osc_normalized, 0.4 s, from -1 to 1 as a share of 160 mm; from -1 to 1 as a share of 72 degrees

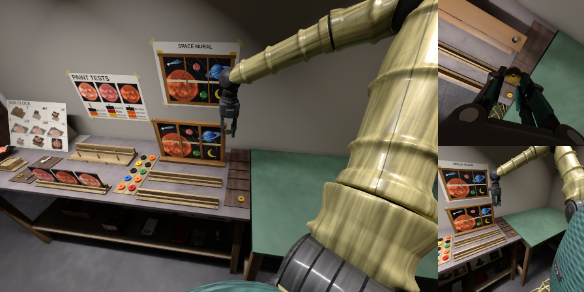R 614 -495 245, 1 -1 -100, -58 -81 0, 28. Base. Head -38 37. Camera 119 -54 661, 63 -49 -60, -62 -79 0

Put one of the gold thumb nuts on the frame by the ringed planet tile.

[0.302, -0.135, 0.234, 0.000, 0.003, 0.054, 0.99, 0.000, 0.000, 0.000, 0.000, 0.000]
